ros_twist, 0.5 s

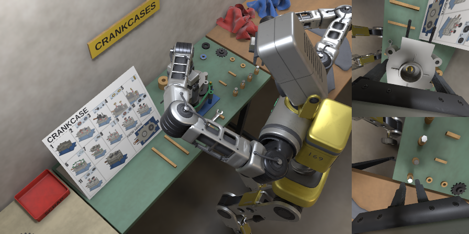R 278 -369 76, 0 0 -100, 94 33 0, 25. L 447 19 192, 0 1 -100, 98 -20 0, 103. Base. Camera 40 769 1282, 28 -48 -83, -87 -50 0

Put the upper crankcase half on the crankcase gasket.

right_twist: {linear: {x: 0.000, y: 0.000, z: 0.000}, angular: {x: 0.00, y: 0.00, z: 0.00}}
right_gripper: {position: 0.025}
left_twist: {linear: {x: -0.005, y: -0.103, z: -0.062}, angular: {x: 0.00, y: 0.01, z: 0.01}}
left_gripper: {position: 0.094}
cmd_vel: {linear: {x: 0.000, y: 0.000}, angular: {z: 0.000}}
